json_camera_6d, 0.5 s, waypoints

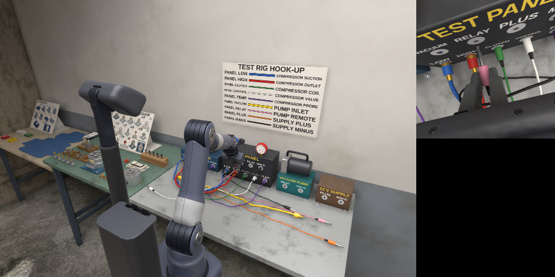R 156 153 1373, 28 62 74, 85 20 -49, 13. Base. Camera 1643, -3 -91 -41
{"arm": {"position": [0.156, 0.153, 1.373], "rotation": [0.444, -0.761, 0.473, 0.852, 0.196, -0.485], "gripper": 0.013}, "base": [0.000, 0.000, 0.000]}

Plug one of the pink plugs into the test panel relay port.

{"arm": {"position": [0.163, 0.148, 1.382], "rotation": [0.446, -0.755, 0.480, 0.852, 0.195, -0.486], "gripper": 0.000}, "base": [0.000, 0.000, 0.000]}
